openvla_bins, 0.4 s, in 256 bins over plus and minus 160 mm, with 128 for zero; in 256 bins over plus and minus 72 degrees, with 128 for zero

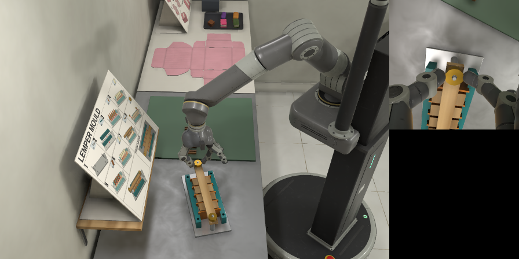R 12 120 1598, 2 73 68, 95 -23 22, 26, tips 0 -25 175, 30 106 172, 0 24 178, -30 98 175. Base. Camera 1269, -2 -74 -68

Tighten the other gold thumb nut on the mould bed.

128 128 128 126 65 70 51 128 125 128 128 128 129 128 132 129 128 127 129 128 128 128
